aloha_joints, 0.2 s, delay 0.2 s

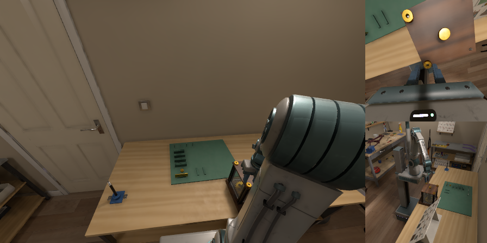R joints 20 5 -20 133 2 42 152, 314 -210 249, 0 0 -100, -25 -97 0, 33. Torso joints 600. Base. Camera 11 142 811, 83 -7 -55, -9 -100 0
[0.351, 0.081, -0.351, 2.330, 0.042, 0.737, 2.656, 0.30, 0.600, 0.000, 0.000, 0.000]

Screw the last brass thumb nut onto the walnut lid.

[0.236, 0.083, -0.221, 2.300, 0.025, 0.759, 2.343, 0.30, 0.600, 0.000, 0.000, 0.000]
